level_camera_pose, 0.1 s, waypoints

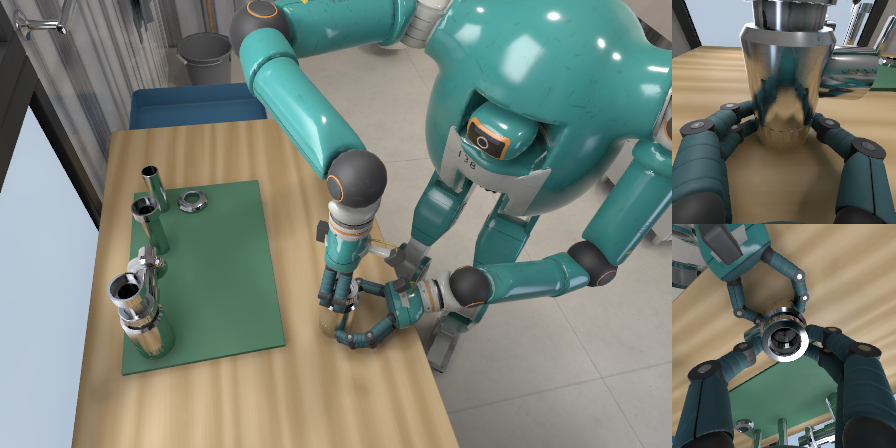R 55 615 376, 0 100 -4, -33 -3 -94, 41, tips 0 -29 145, 12 30 146, -12 28 146. L 64 723 375, -95 26 -15, -16 1 99, 54, tips 0 36 145, 12 -36 146, -12 -35 146. Base. Camera 1508, 6 77 63, 100 -7 0
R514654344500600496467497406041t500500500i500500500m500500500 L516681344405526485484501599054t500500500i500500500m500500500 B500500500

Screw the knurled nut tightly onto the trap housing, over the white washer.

R513654344498600498405497468027t500535484i500471491m500472490 L516681344405526484484501599040t500462486i500532490m500531492
